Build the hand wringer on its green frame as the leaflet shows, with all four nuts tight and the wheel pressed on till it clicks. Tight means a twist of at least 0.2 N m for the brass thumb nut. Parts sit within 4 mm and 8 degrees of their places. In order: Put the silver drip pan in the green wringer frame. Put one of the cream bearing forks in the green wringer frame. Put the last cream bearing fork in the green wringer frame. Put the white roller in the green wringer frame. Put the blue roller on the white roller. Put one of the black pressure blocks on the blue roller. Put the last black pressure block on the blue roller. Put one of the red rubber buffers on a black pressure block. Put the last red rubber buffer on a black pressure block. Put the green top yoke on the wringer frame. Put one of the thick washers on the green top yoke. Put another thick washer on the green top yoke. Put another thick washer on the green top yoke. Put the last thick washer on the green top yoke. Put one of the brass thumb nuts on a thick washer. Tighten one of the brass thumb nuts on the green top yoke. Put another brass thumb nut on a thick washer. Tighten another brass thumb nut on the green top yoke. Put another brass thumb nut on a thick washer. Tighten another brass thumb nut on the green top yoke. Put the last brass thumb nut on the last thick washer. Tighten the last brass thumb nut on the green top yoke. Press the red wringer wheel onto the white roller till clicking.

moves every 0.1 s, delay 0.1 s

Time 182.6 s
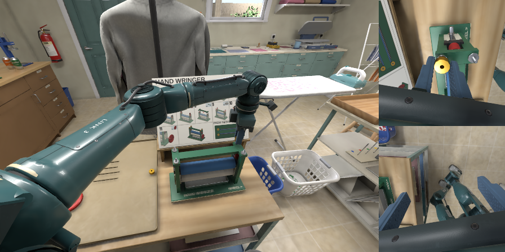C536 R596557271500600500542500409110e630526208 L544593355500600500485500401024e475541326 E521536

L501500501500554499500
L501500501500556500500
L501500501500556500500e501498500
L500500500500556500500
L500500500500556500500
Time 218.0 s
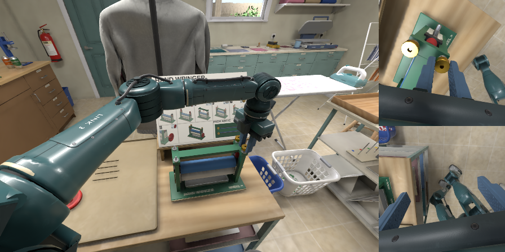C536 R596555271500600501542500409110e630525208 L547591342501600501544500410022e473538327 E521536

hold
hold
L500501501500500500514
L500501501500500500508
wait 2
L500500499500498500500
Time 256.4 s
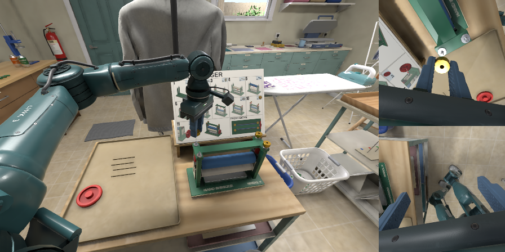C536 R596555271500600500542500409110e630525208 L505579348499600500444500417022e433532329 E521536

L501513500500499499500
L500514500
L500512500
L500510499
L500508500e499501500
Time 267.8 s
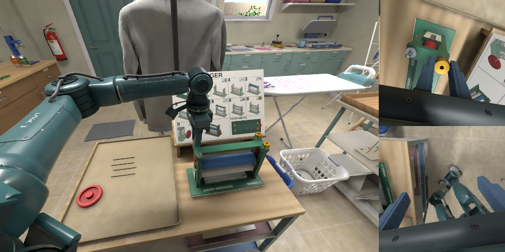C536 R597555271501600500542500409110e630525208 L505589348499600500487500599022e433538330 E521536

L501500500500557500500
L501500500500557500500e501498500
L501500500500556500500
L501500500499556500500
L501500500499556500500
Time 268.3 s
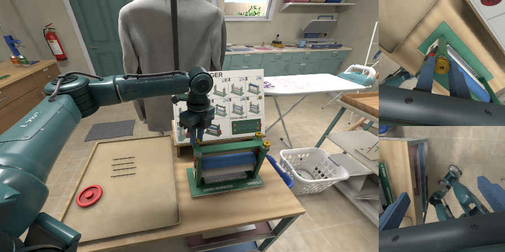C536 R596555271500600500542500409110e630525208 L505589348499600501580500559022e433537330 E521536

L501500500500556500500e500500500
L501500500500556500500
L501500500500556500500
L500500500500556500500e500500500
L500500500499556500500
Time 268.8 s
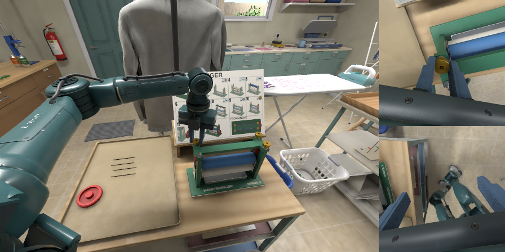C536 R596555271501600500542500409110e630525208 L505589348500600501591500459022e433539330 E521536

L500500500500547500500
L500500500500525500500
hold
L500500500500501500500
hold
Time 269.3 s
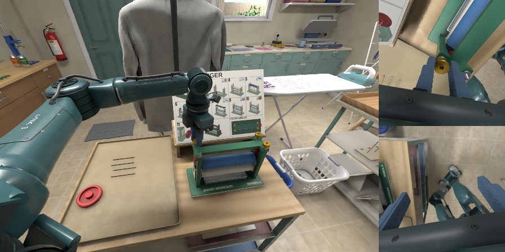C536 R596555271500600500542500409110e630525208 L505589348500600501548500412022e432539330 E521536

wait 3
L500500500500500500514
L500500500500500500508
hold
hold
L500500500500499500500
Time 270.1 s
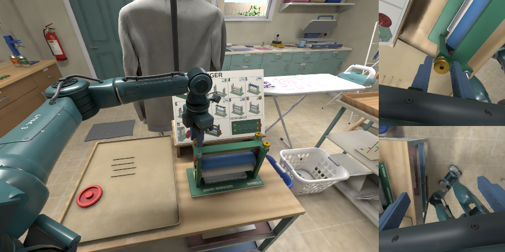C536 R596555271500600500542500409110e630525208 L505589348500600501548500412030e432539330 E521536

L500500500500483500500
L500500500500461500500e501496500
L500500500500448500500
L500500500500444500500
L500500500500444500500
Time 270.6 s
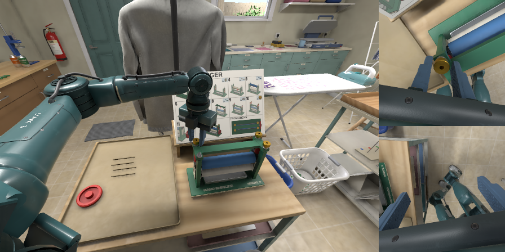C536 R596555271500600500542500409110e630525208 L505589348500600501584500445030e433538330 E521536

L500500500500444500500e500499500
L500500500500444500500
L500500500500444500500
L500500500500445500500e501497500
L501500500500445500500
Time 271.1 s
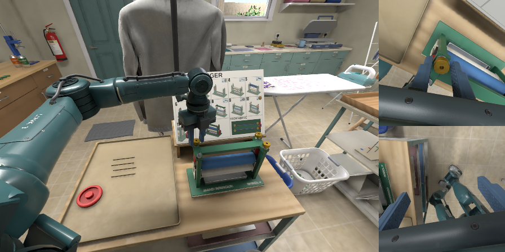C536 R596555271500600500542500409110e630525208 L505590348500600500583500555030e433539330 E521536

L501500500500444500500
L500500500500444500500
L499500500500444501500e500499500
L500500500500444501500
L500500500500444500500e501496500
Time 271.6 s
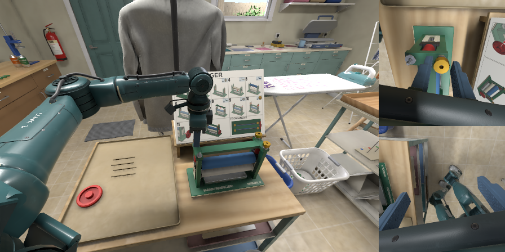C536 R596555271500600500542500409110e630525208 L505589348499600500503500600030e433538330 E521536

L500501500500445500500
L500500500500445500500
L500499500500444500500
L499500500501444500500e499499500
L500500500501444500500
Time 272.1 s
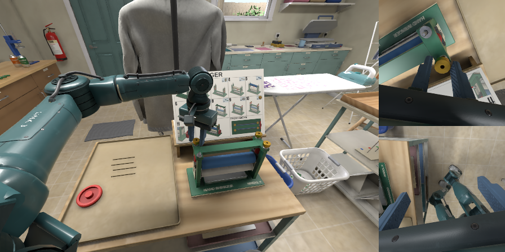C536 R596555271500600500542500409110e630525208 L505589348500600499410500543030e433537330 E521536

L500500500500444500500e500498500
L500500500500444500500
L500500500500445500500
L500500500500445499500e497496499
L500500500501444500500
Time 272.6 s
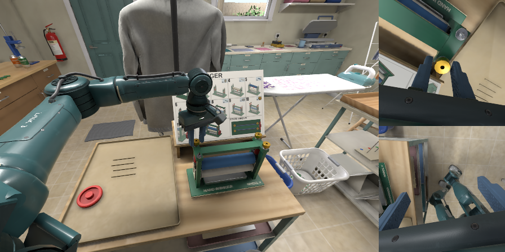C536 R596556271500600500542500409110e630525208 L505590348500600499418500443030e433538330 E521536

L500500500501445500470
L500500500500461500500
L499500500500483500500
hold
L500500500500501500500
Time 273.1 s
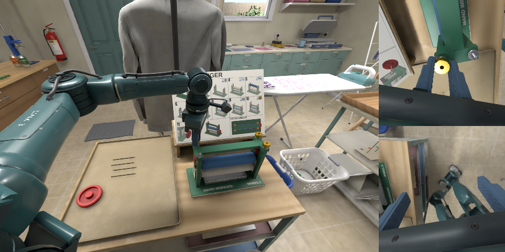C536 R596555271500600500542500409110e630525208 L505589348500600500472500404022e432536329 E521536

L500500500500517500500
L500500501500540500500
L500500501500553500500e500500500
L501500501500555500500
L501500501499555500500
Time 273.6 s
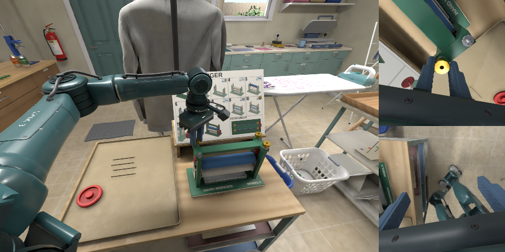C536 R596555271500600500542500409110e630525208 L505589348500600500422500437022e432537330 E521536

L501500501499556500500e500501500
L501500501500556500500
L501500501500556500500
L501500501500556500500e501499500
L501500501500556500500
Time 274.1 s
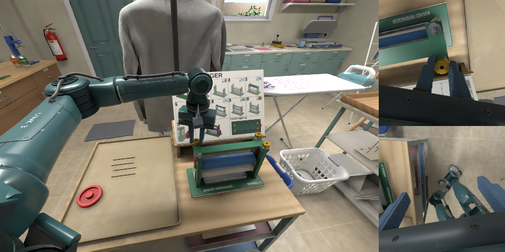C536 R597555271500600500542500409110e630525208 L505590348500600499407500536022e433538330 E521536

L501500501500556500500
L501500500500556500500
L501500500500556500500e500500500
L501500500500556500500
L501500500499556500500
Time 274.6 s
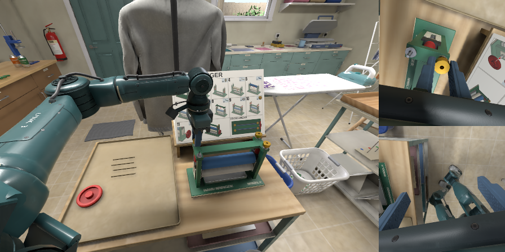C536 R596555271500600500542500409110e630525208 L505589348499600500476500597022e433538330 E521536

L501500500499556500500e501499500
L501500500500556500500
L501500500500556500500
L501500500499556500500e500500500
L501500500499556500500
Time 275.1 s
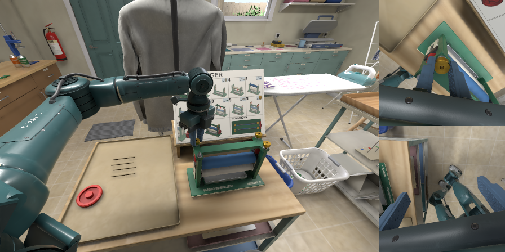C536 R596555271500600500542500409110e630525208 L505589348499600501580500561022e433538330 E521536

L501500500500556500500
L501500500500556500500e500501500
L501500500500556500500
L501500500500556500500
L500500500500556500500e500499500
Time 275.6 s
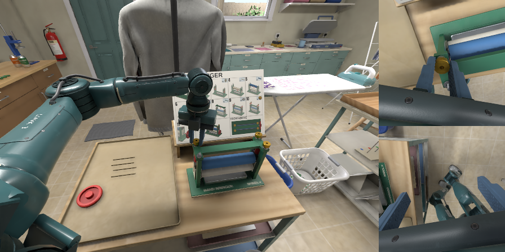C536 R596555271501600500542500409110e630525208 L505590348500600501592500460022e433539330 E521536

L500500500499555500500
L500500500500539500500
L500500500500516500500
hold
hold
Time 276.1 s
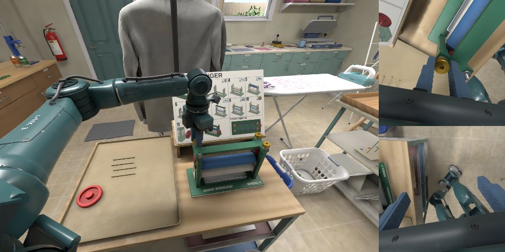C536 R596556271500600500542500409110e630525208 L505590348500600501548500412022e432539329 E521536

L500500500500500500500
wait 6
L500500500500500500514
L500500500500500500508
hold
hold
L500500500500490500500
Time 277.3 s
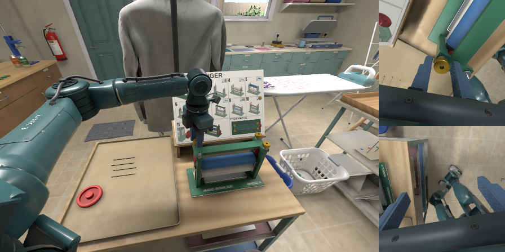C536 R596556271500600500542500409110e630525208 L505590348500600501548500412030e432539330 E521536

L501500500500467500500e501497500
L501500500500450500500
L500499500500445500500
L500500500500445500500
L500500500500444500500e501496500
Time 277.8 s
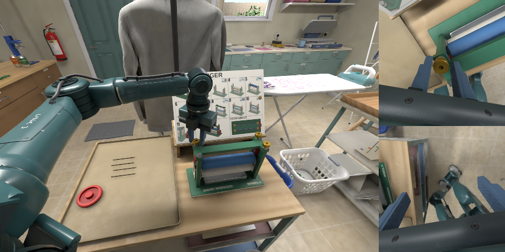C536 R596555271500600500542500409110e630525208 L505590348500600501591500458030e433539330 E521536

L500500500500444500500
L500500500500444500500
L500500500500444500500
L500500500500444501500
L500500500500445500500e501496500
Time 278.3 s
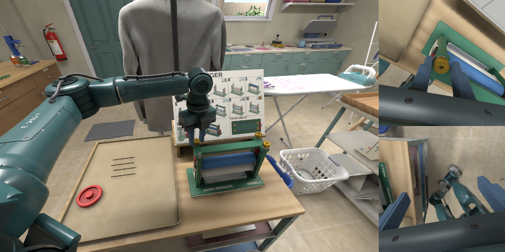C536 R596555271500600500542500409110e630525208 L505590348500600500587500550030e433538330 E521536

L500500500500445500500
L500500500500444500500
L500500500500444500500
L500500500500444500500
L500500500500444500500e500498500
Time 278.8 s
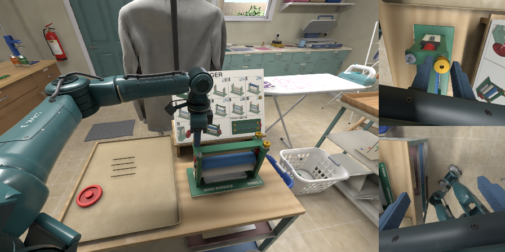C536 R596555271500600500542500409110e630525208 L506589348500600500489500599030e433538330 E521536

L500500500500445500500
L500500500500445500500
L500501500500444500500e500499500
L500500500500444500500
L500499500500444500500
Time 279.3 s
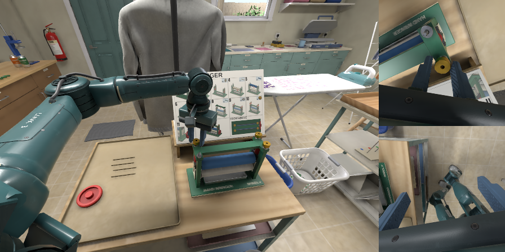C536 R596555271500600500542500409110e630525208 L506590348500600499413500549030e433538330 E521536

L500500500500444500500e500498500
L500500500500444500500
L500500500500444500500
L499501500500445500500e500498500
L499500500501445500500
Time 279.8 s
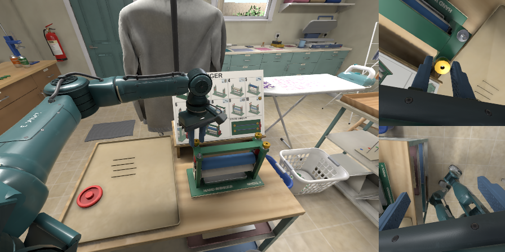C536 R596556271500600500542500409110e630525208 L506590348501600499421500439030e433538330 E521536

L500499500501455500470
L500500500500476500500
hold
hold
L500500501500511500500
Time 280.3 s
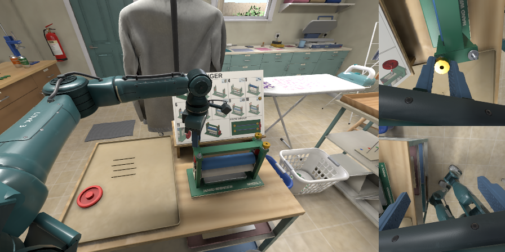C536 R596556271500600500542500409110e630525208 L505590348501600500472500404022e432537330 E521536

L500501501500533500500e501498500
L500501501500550500500
L500500501500556500500
L500500501500556500500
L500500501500556500500e501499500
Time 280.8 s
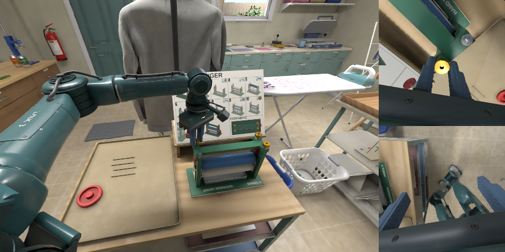C536 R596555271500600501542500409110e630525208 L505590348501600500420501440022e432537329 E521536

L501500501500556500500
L501501501500556500500
L501500501500556500500
L501500501500556500500e501498500
L501500501500556500500
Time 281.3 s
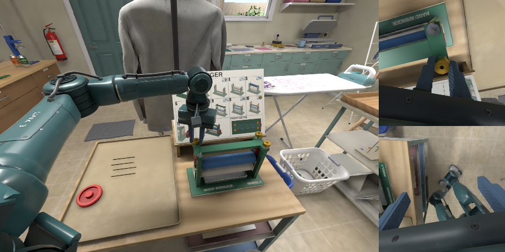C536 R596555271500600501542500409110e630525208 L505589348500600500405501531022e433537330 E521536

L501500501500556500500
L501500501500556500500
L501500500500557500500e503500501
L501500500500557500500
L501500500500556500500
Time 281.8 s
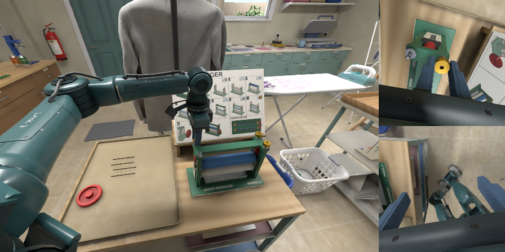C536 R596555271501600500542500409110e630525208 L505590348500600500491500600022e433538330 E521536

L501500500500556500500e501500500
L501500500500556500500
L501500500500556500500
L501500500500556500500e500500500
L501500500500556500500
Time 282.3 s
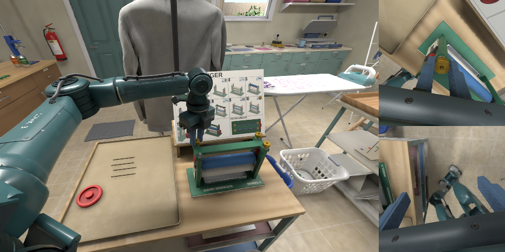C536 R596555271500600500542500409110e630525208 L505590348500600500582500557022e433539330 E521536

L501500500500556500500
L501500500500556500500e501498500
L500500500500556500500
L500500500500556500500
L500500500500556500500
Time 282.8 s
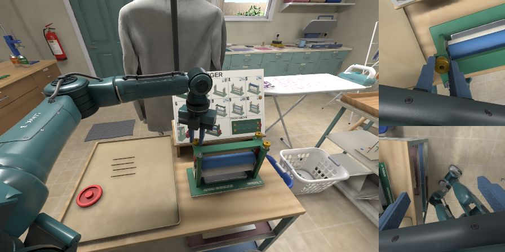C536 R596555271500600500542500409110e630525208 L505589348500600501590500456022e432538330 E521536

L500500500500545500500
L500500500500523500500
hold
hold
hold
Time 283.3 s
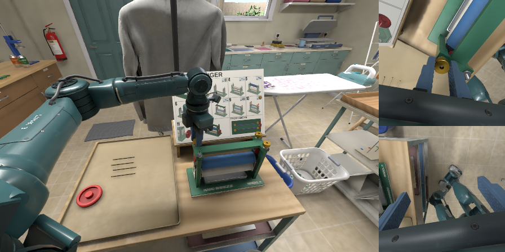C536 R596555271500600500542500409110e630525208 L505589348501600501547500412022e432539330 E521536

hold
hold
L500500500500500500514
L500500500500500500508
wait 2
L500500500500493500500e500497500
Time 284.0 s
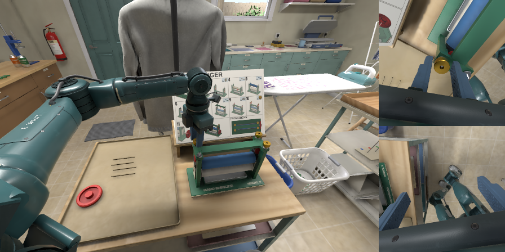C536 R596555271500600500542500409110e630525208 L505589348501600501547500412030e432539330 E521536

L500500500500472500500
L500500500500452500500
L500501500500445500500e501498500
L500500500500444500500
L500499500500443500500
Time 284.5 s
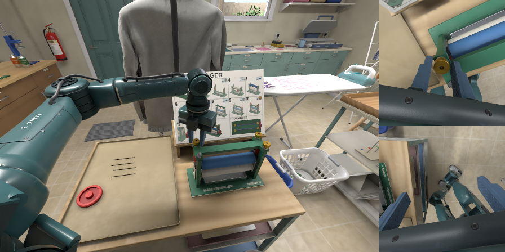C536 R596555271500600500542500409110e630525208 L505590348500600501593500464030e432539330 E521536

L500500500500443500500
L500501500500443501500e501496500
L501500500500444500500
L501500500500444500500
L500500500500443500500
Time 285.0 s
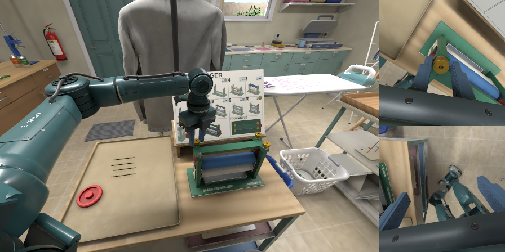C536 R596555271500600500542500409110e630525208 L506590348500600500576500564030e433538330 E521536

L500500500500443500500
L500500500500444500500e501496500
L500500500500444500500
L500500500500444500500
L500500500500443500500
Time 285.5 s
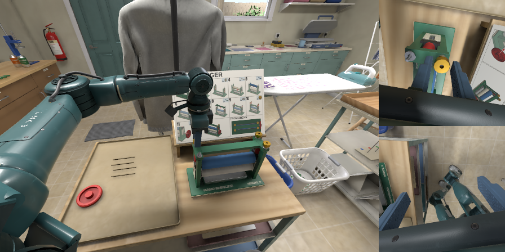C536 R596555271500600500542500409110e630525208 L506590348500600500490500600030e433537330 E521536

L500500500500443500500e500498500
L500500500500444500500
L500500500500444500500
L499500500500443500500
L499500500500443500500e500498500
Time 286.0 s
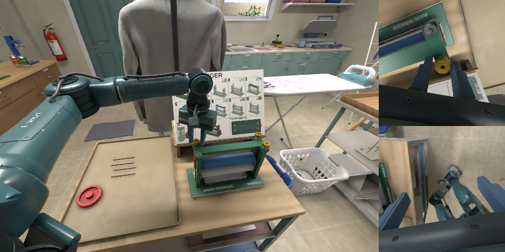C536 R596555271500600500542500409110e630525208 L506590348500600499404500529030e433538330 E521536

L500500500500444500500
L500500500500451500470
L500500500500472500500
L500500500500491500500
hold
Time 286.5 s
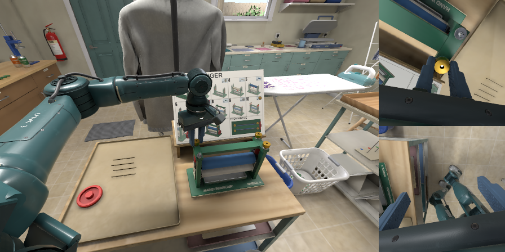C536 R596555271500600500542500409110e630525208 L505590348500600499412500453023e433538330 E521536

L501500500500507500500
L501500500500529500500e501497500
L501500500500549500500
L501500500500557500500
L501500500500557500500
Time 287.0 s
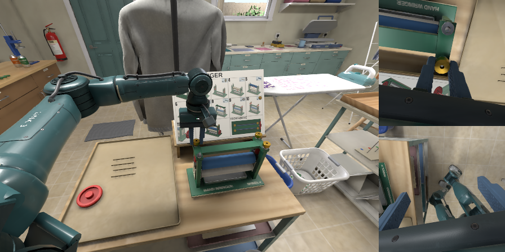C536 R596555271500600500542500409110e630525208 L505590348500600499400500491022e433537330 E521536

L501500500500557500500e501498500
L501500500500557500500
L501500500499557500500
L500500500499558500500
L500500500500558500500e500500500
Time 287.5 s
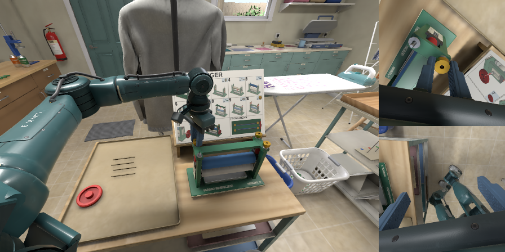C536 R596555271500600500542500409110e630525208 L505590348499600500455500589022e433538330 E521536

L500500500500557500500
L500500500499557500500
L500500500499557500500e500501500
L500500500499557500500
L500500500499557500500e500500500
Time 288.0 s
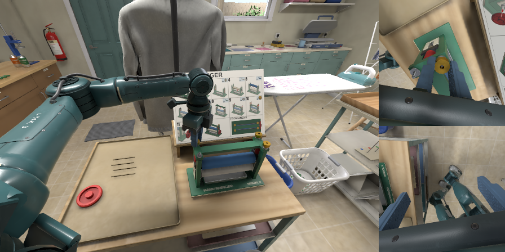C536 R596555271500600500542500409110e630525208 L505590348499600500548500587022e433538330 E521536

L500500501499558500500
L500500501500558500500
L500500501500557500500e500499500
L500500501500557500500
L501500501500558500500
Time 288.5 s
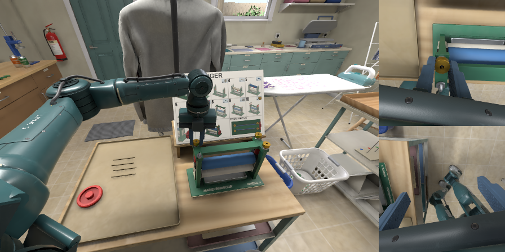C536 R596556271500600500542500409110e630525208 L505591348500600500599500488022e433539330 E521536

L501500501500551500500
L500500500500530500500
L500500499
L500500499500502500500
hold
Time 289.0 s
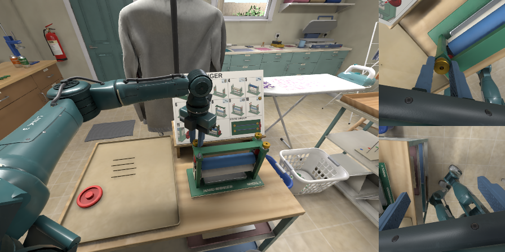C536 R596556271500600500542500409110e630525208 L505591348500600501576501435024e433540330 E521536

hold
hold
hold
L500500499500500500514
L500500499500500500508
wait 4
L499487500e501491500
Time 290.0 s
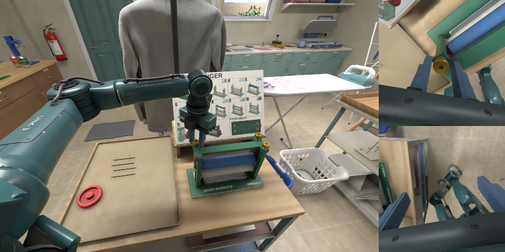C536 R596556271500600500542500409110e630525208 L505591348500600501576500435032e433540330 E521536

L496475498500499500468e498485499
L479478490500495500500e478488494
L461489480500491500500
L451503475500489500500
L449515473499488500500
